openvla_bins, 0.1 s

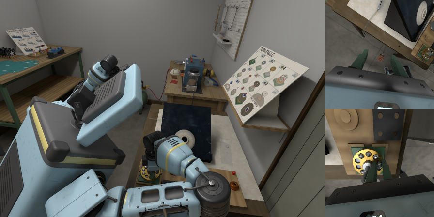R -53 312 823, -9 86 51, 13 51 -85, 15. L -215 -87 1044, 34 75 56, 25 51 -83, 65. Base. Camera 756, 8 -86 -51

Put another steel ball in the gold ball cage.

128 131 130 128 129 126 44 128 128 128 128 128 128 150 128 128 128
